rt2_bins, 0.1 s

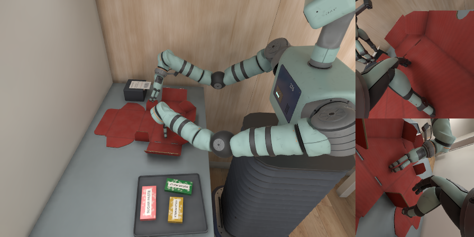R 604 -241 93, 39 -2 -92, 5 100 0, 49, tips 13 9 105, 18 70 105, 4 70 105. L 528 -105 3, 0 2 -100, -8 100 2, 81, tips 13 23 96, 17 -103 95, 2 -106 93. Base. Camera 440 638 720, 3 -75 -66, -100 -6 2

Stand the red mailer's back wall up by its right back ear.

0 128 128 128 128 128 128 99 128 128 128 128 128 128 128 128 128 128 128 128 128 128 128 0 128 128 128 128 128 128 128 128 128 128 128 128
